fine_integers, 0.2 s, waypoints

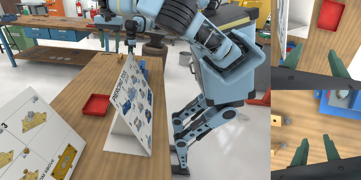R 520 -171 971, 0 1 -100, -40 92 0, 33. L 560 220 1161, -1 0 -100, 100 1 -1, 57. Base. Camera 372 885 1380, 7 -83 -56, -99 -12 5
52039,-17116,97067,-6396,30730,72,3283,55997,22007,116117,-22134,-22251,121,5680,0,0,0

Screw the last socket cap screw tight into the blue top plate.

52673,-20274,96267,-11523,29241,-48,3282,55981,21982,116102,-22130,-22246,118,5680,4,-7,-1
